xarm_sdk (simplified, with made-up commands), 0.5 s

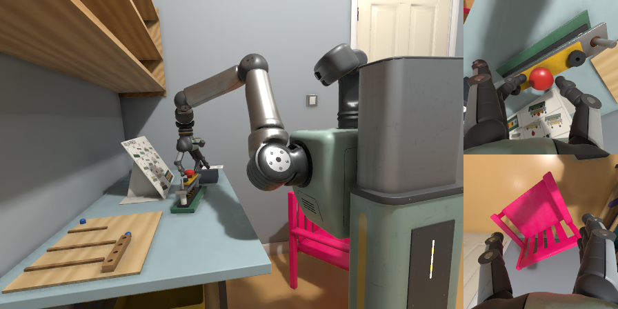R 485 -430 134, 0 0 -100, 0 100 0, 126, tips 0 -75 145, 23 74 147, 0 74 147, -23 74 147. L 481 420 131, 0 0 -100, -58 82 0, 48, tips 0 34 145, 23 -89 140, 0 -32 147, -23 -91 139. Base. Camera -491 492 338, 95 -26 -15, -27 -96 -6
right.set_servo_cartesian([485.4, -430.0, 133.6, 179.9, -0.1, -180.0])
right.set_gripper_position(850)
right.move_thumb(0.0, -75.3, 145.1)
right.move_index(23.0, 73.6, 146.7)
right.move_middle(0.0, 73.6, 146.7)
right.move_ring(-23.0, 73.6, 146.7)
left.set_servo_cartesian([481.0, 419.6, 130.5, -180.0, 0.0, -144.7])
left.set_gripper_position(324)
left.move_thumb(0.0, 33.9, 144.9)
left.move_index(23.0, -88.9, 140.1)
left.move_middle(0.0, -31.8, 146.6)
left.move_ring(-23.0, -90.8, 138.8)
base.move(0.0, 0.0, 0.0)

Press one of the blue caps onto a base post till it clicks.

right.set_servo_cartesian([485.3, -430.0, 133.7, 179.9, -0.1, -180.0])
left.set_servo_cartesian([468.0, 429.6, 157.6, -180.1, 0.0, -147.2])
left.set_gripper_position(274)
left.move_thumb(0.0, 29.8, 144.4)
left.move_index(23.0, -102.1, 129.9)
left.move_middle(0.0, -26.9, 146.0)
left.move_ring(-23.0, -102.2, 129.4)
